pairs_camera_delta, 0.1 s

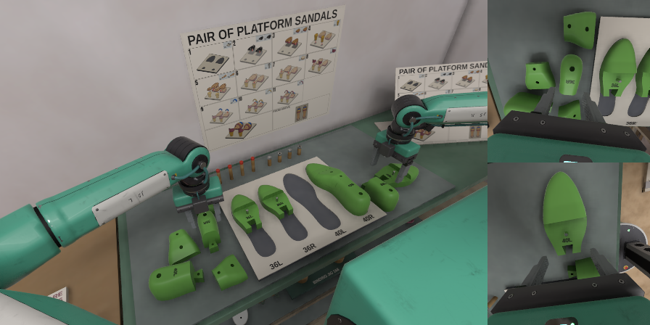R 458 24 782, 8 78 63, 42 54 -73, 85. L -100 149 638, 8 77 63, 96 -24 17, 55. Base. Camera 614, -8 -78 -62

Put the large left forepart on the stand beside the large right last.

R: position x=+0 y=+0 z=+0 | L: position x=+1 y=+11 z=+8 rotation rx=-0.1 ry=-0.1 rz=+0.0 | base forward=+0 left=+0 turn_left=+0.0
